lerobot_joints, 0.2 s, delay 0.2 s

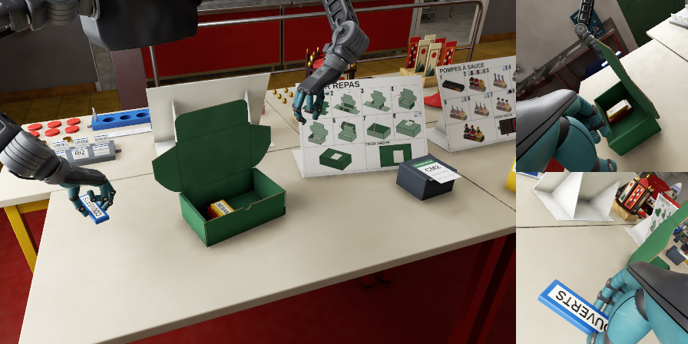R joints 44 82 -79 103 120 -52 -95, 356 -368 907, 0 0 -100, -5 100 0, 29, tips 15 22 124, 24 67 125, 6 66 126, -10 40 60. L joints 97 45 -118 83 -37 55 95, 544 182 1048, 0 -7 -100, 12 99 -7, 30, tips 15 -24 125, 24 -69 125, 6 -69 125, -10 -40 66. Torso joints 474. Base. Camera 1238 -548 1474, -67 53 -51, 63 77 -3
{"right_j1.pos": 43.5, "right_j2.pos": 81.9, "right_j3.pos": -78.6, "right_j4.pos": 102.7, "right_j5.pos": 119.5, "right_j6.pos": -52.0, "right_j7.pos": -95.1, "right_grip.pos": 30, "right_thumb_x.pos": 15.1, "right_thumb_y.pos": 22.4, "right_thumb_z.pos": 124.4, "right_index_x.pos": 24.0, "right_index_y.pos": 66.7, "right_index_z.pos": 125.2, "right_middle_x.pos": 6.0, "right_middle_y.pos": 66.0, "right_middle_z.pos": 125.6, "right_ring_x.pos": -9.9, "right_ring_y.pos": 40.3, "right_ring_z.pos": 60.4, "left_j1.pos": 97.4, "left_j2.pos": 45.3, "left_j3.pos": -118.5, "left_j4.pos": 83.2, "left_j5.pos": -36.7, "left_j6.pos": 54.9, "left_j7.pos": 95.2, "left_grip.pos": 32, "left_thumb_x.pos": 14.7, "left_thumb_y.pos": -23.9, "left_thumb_z.pos": 124.9, "left_index_x.pos": 23.9, "left_index_y.pos": -69.2, "left_index_z.pos": 125.1, "left_middle_x.pos": 6.1, "left_middle_y.pos": -69.5, "left_middle_z.pos": 125.2, "left_ring_x.pos": -9.7, "left_ring_y.pos": -40.0, "left_ring_z.pos": 66.0, "t1.pos": 473.9, "forward.pos": 0.0, "left.pos": 0.0, "turn_left.pos": 0.0}

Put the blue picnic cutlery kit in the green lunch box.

{"right_j1.pos": 50.6, "right_j2.pos": 71.9, "right_j3.pos": -75.8, "right_j4.pos": 93.1, "right_j5.pos": 116.8, "right_j6.pos": -58.1, "right_j7.pos": -86.0, "right_grip.pos": 15, "right_thumb_x.pos": 16.4, "right_thumb_y.pos": 40.7, "right_thumb_z.pos": 120.3, "right_index_x.pos": 22.8, "right_index_y.pos": 57.1, "right_index_z.pos": 122.6, "right_middle_x.pos": 5.6, "right_middle_y.pos": 56.2, "right_middle_z.pos": 121.9, "right_ring_x.pos": -9.9, "right_ring_y.pos": 41.3, "right_ring_z.pos": 57.3, "left_j1.pos": 97.3, "left_j2.pos": 45.3, "left_j3.pos": -118.5, "left_j4.pos": 83.2, "left_j5.pos": -36.7, "left_j6.pos": 54.9, "left_j7.pos": 95.2, "left_grip.pos": 32, "left_thumb_x.pos": 15.0, "left_thumb_y.pos": -24.8, "left_thumb_z.pos": 124.4, "left_index_x.pos": 23.8, "left_index_y.pos": -69.9, "left_index_z.pos": 125.6, "left_middle_x.pos": 6.1, "left_middle_y.pos": -69.1, "left_middle_z.pos": 125.4, "left_ring_x.pos": -9.7, "left_ring_y.pos": -40.0, "left_ring_z.pos": 66.6, "t1.pos": 474.5, "forward.pos": 0.0, "left.pos": 0.2, "turn_left.pos": 0.0}
